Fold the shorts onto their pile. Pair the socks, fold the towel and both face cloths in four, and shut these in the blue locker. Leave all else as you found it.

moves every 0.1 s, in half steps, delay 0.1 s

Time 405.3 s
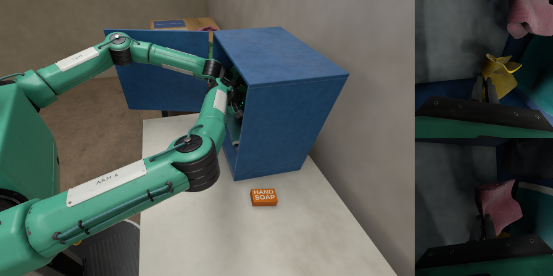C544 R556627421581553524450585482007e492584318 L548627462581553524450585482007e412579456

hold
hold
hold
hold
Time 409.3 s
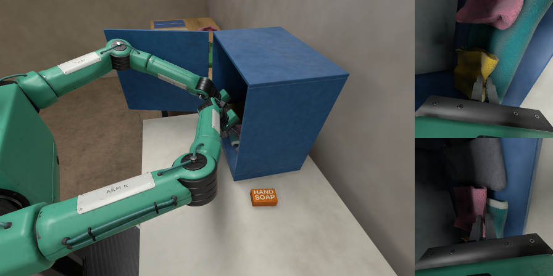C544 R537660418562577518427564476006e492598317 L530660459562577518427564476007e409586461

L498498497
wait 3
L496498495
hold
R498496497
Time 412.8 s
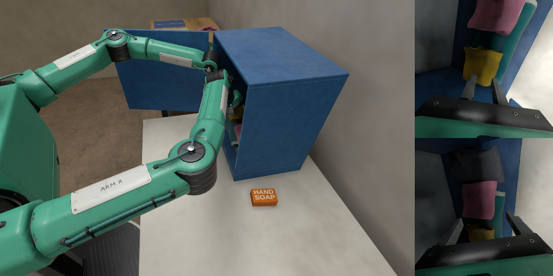C544 R533639417541590512414543472096e492589319 L526640458542590512415544472032e410576457

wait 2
R488490484 L492510496506498488503
R477484473 L485522494511494474505
R471478465 L481530492511494469500
R469480466 L486530491511494469500
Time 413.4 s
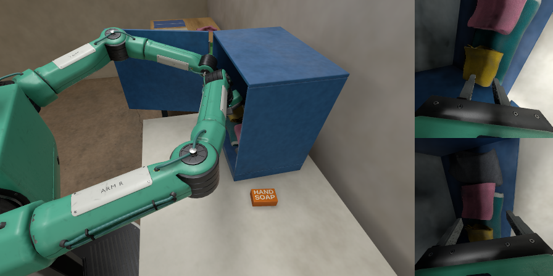C544 R531638415542590512414543472096e493588316 L525642458549586516419552472037e407575460

R473482468 L492534493511494469500
R473484468 L498536494511494469504
R473482468 L501536494510496470500
R472480466 L504536495510496470503
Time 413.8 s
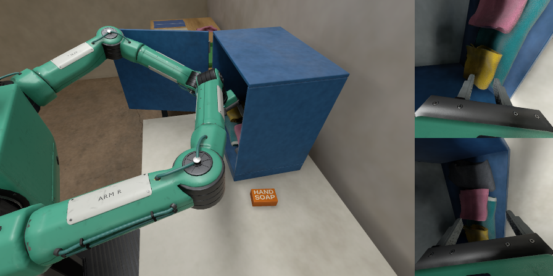C544 R526635408542590513414543472096e496586309 L523649457566571525434570474041e402577464

R472482466 L508534497510494467500
R473484471 L509530496510496470500e502570506
R483490481 L505518496507498480500e501544502
Le504520499
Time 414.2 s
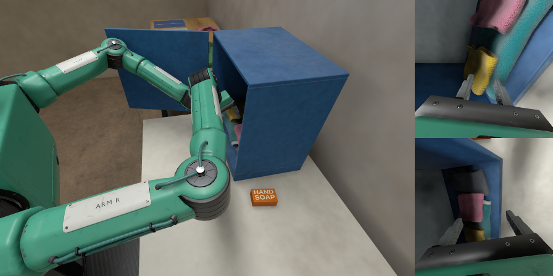C544 R520631402542590513414544472096e498584302 L524657456578554532451584477044e401589467

R498498497
hold
hold
hold
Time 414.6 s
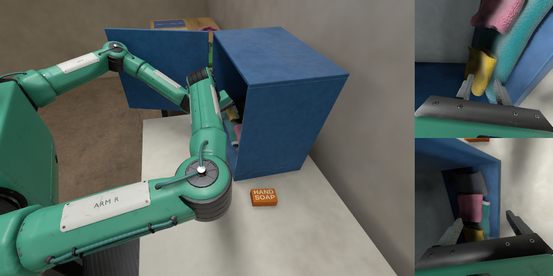C544 R519631401541590512414543472096e498583302 L525658456580550533455587478044e401591467

L500496497
L500496497
hold
hold
L506500501
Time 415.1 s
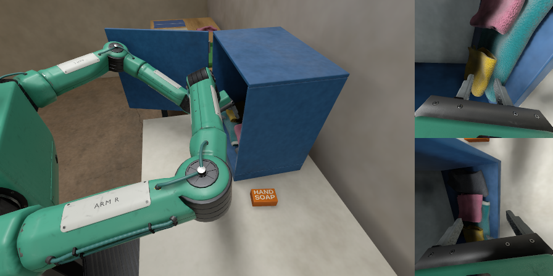C544 R519631401541590512414543472096e498583302 L525657456580550533455586478044e401591467

L511500502
L514502502
L514500502500500500503
L511500502
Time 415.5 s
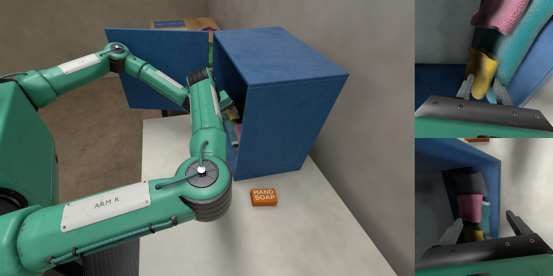C544 R519631401541590512414543472096e498583302 L527658456580550533455586478044e403592466

L512498503
L512498503
L512498503
L511498502
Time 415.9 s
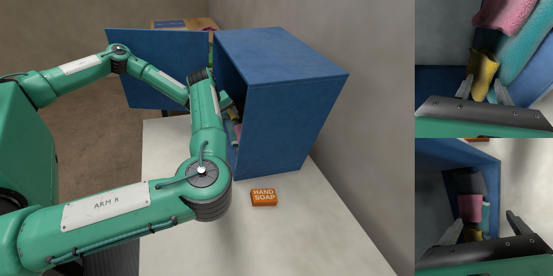C544 R519631401541590512414543472096e498583302 L530658458580550533455586478047e405592464

L511498502
L508498501
hold
hold
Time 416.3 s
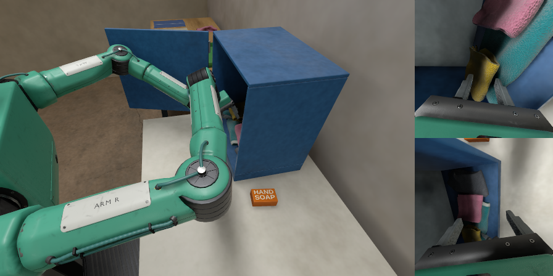C544 R519631401541590512414543472096e498583302 L532659458580550533454586478047e406593463

hold
L506494501500500500497
L512492503500500500485
L512492503
L506496501502500499488
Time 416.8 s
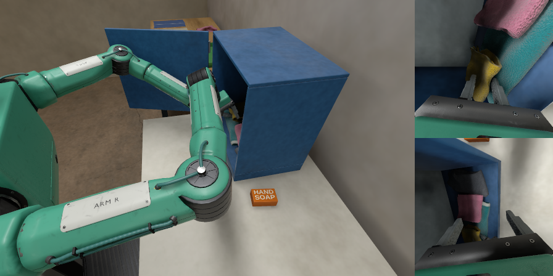C544 R519631401541590512414543472096e498583302 L534658459580550533454586478032e407593462

L503498500
L503500500
hold
hold
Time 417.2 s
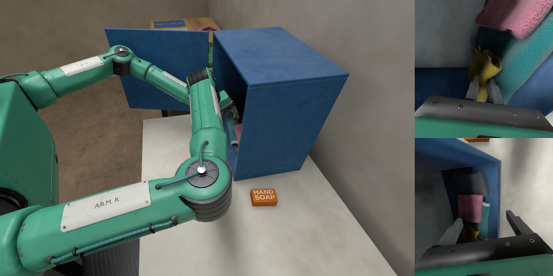C544 R519631401541590512414543472096e498583302 L535658459580550533455587479020e408593461

hold
L498498497500500500490
hold
hold
hold
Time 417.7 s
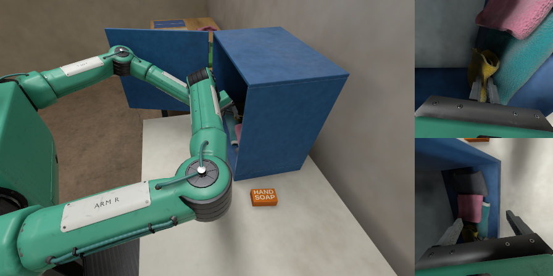C544 R519631401541590512414543472096e498583302 L535658459580550533455587479011e408593461

L497496500500500500494
L497496500500500500494
hold
hold
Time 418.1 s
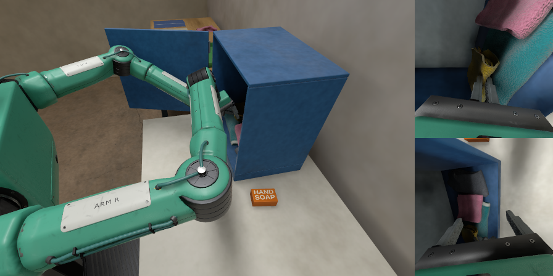C544 R519631401541590512414543472096e498583302 L535658459580550533455587479008e408593462

L499498498
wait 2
L507482500500500503500
L517466499496500505500e520466480
L523454500496500508500
L520456500496500508500
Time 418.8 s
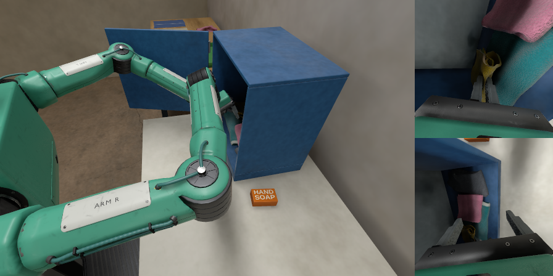C544 R519631401541590512414543472096e498583302 L538654460579552532453585477008e410590460

L521456501498500507500
L518460501498500507500
L521460501498500507500
L523464500499500506500
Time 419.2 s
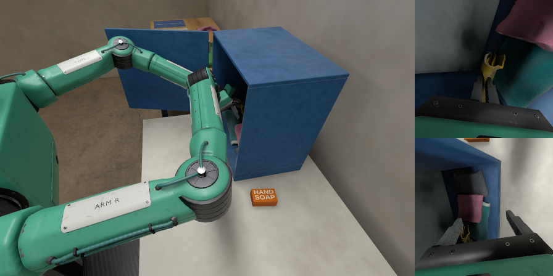C544 R519631401541590512414543472096e498583302 L542646460576557531449582475007e413583456

L523466500498500504500
L521468501498500504500
L521468501498500504500
L522468499
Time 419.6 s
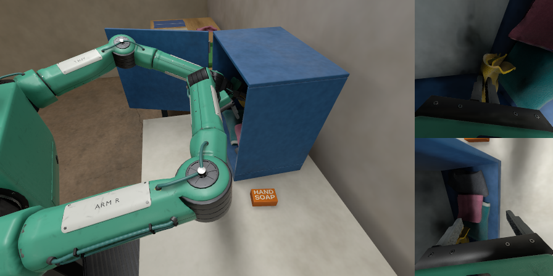C544 R519631401541590512414543472096e498583302 L548639461574560530446580474007e417580452

L522468499500500503500
L518470501500500503500
L512480499500500503500
hold
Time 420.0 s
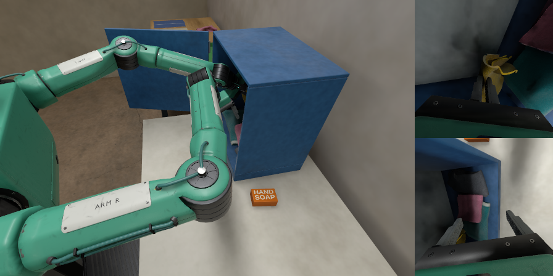C544 R519631401541590512414543472096e498583302 L553633461573561530445579474007e421579447

hold
hold
hold
hold
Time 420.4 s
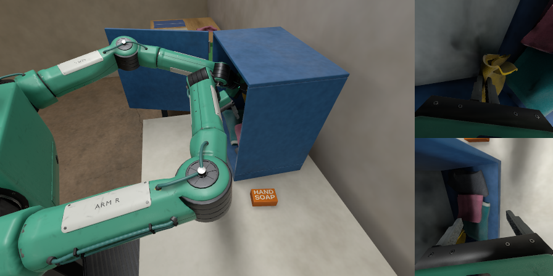C544 R519631401541590512414543472096e498583302 L553633462573561530444579474007e421579447

L494498499
hold
hold
hold
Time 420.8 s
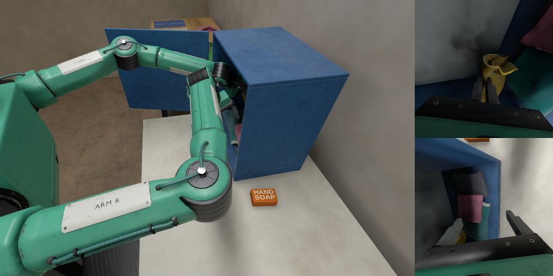C544 R519631401541590512414543472096e498583302 L553633462573561530444579474007e421579447

hold
hold
hold
hold
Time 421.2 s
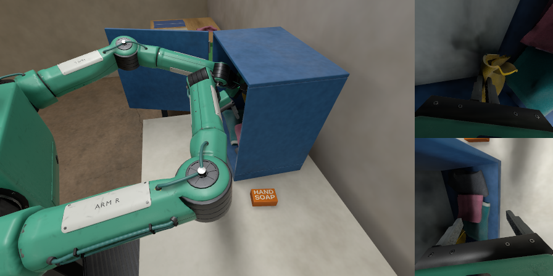C544 R519631401541590512414543472096e498583302 L553633462573561530444579474007e421579447

hold
hold
hold
hold
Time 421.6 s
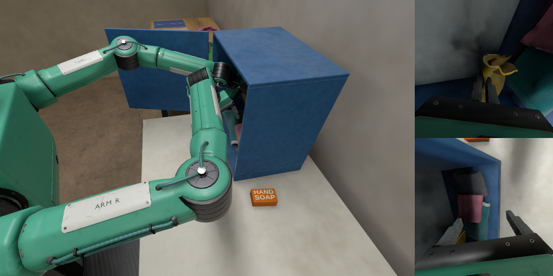C544 R519631401541590512414543472096e498583302 L553633462573561530444579474007e421579447

hold
L502488496
L508482494
L512480493
L515484494
L519488495
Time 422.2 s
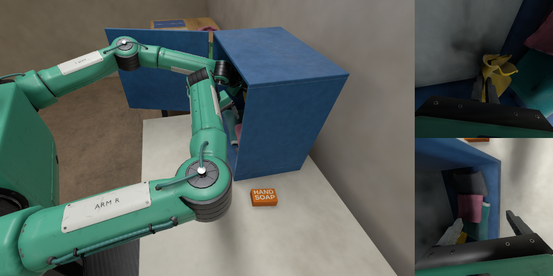C544 R519631401541590512414543472096e498583302 L555631461573561530444579474007e423579445

L521492494
L521496494
L521498494
L519502495
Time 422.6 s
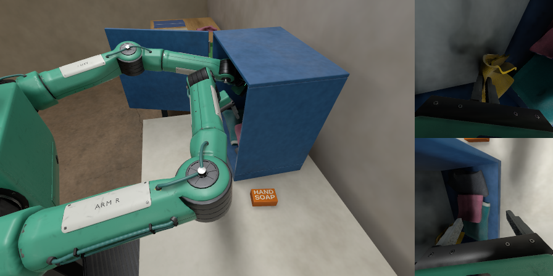C544 R519631401541590512414543472096e498583302 L560630461573562530444579474007e427582440

L518504497
L509502498
hold
hold
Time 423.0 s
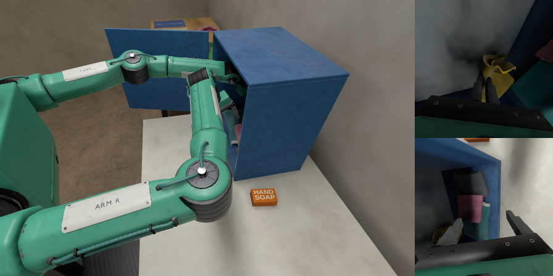C544 R519631401541590512414543472096e498583302 L564631461573562530444579474007e431587433

hold
hold
hold
L492496496
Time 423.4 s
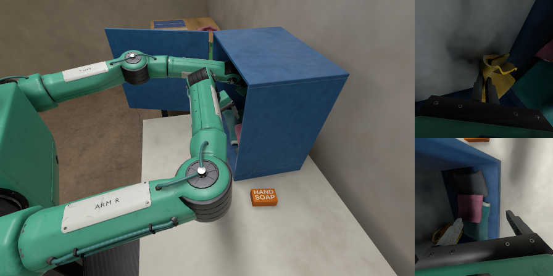C544 R519631401541590512414543472096e498583302 L564631461573562530444579474007e431587433

hold
hold
hold
hold
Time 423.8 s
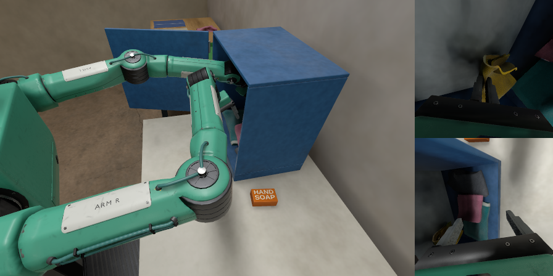C544 R519631401541590512414543472096e498583302 L564631461573561530444579474007e431586433

hold
hold
hold
hold
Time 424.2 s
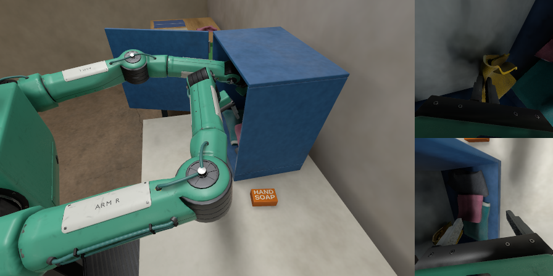C544 R519631401541590512414543472096e498583302 L564631461573561530444579474007e431586433

hold
hold
hold
hold
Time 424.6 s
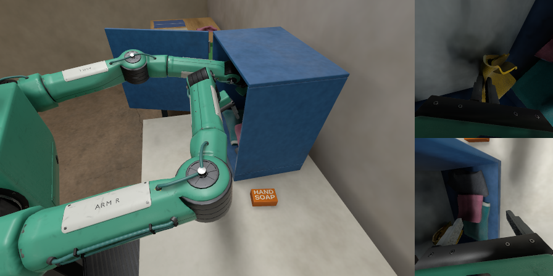C544 R519631401541590512414543472096e498583302 L564631460573562530444579474007e431586433

hold
hold
hold
hold
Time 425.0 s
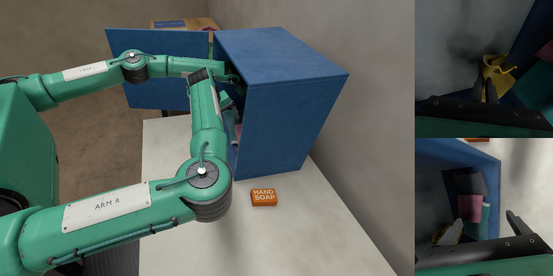C544 R519631401541590512414543472096e498583302 L564631460573562530444579474007e431586433

hold
L494504492
L492512489
L493518488
